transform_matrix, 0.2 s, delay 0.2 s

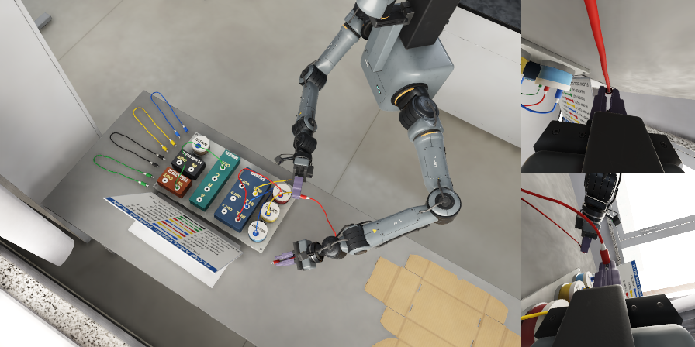R 506 389 915, 42 91 0, 8 -3 100, 4. L 606 581 816, 80 -12 -59, 10 99 -7, 12. Base. Camera 810 874 2249, -14 -40 -91, -97 24 4
right matrix: -0.903 0.076 0.424 0.506 0.422 -0.035 0.906 0.389 0.084 0.996 -0.001 0.915; gripper: 0.004
left matrix: -0.590 0.097 0.802 0.606 0.001 0.993 -0.119 0.581 -0.807 -0.069 -0.586 0.816; gripper: 0.012
base: 0.000 0.000 0.000

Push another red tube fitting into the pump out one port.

right matrix: -0.858 0.300 0.417 0.519 0.394 -0.138 0.909 0.341 0.330 0.944 0.000 0.944; gripper: 0.000
left matrix: -0.618 -0.198 0.761 0.617 -0.453 0.881 -0.138 0.565 -0.643 -0.429 -0.634 0.903; gripper: 0.000
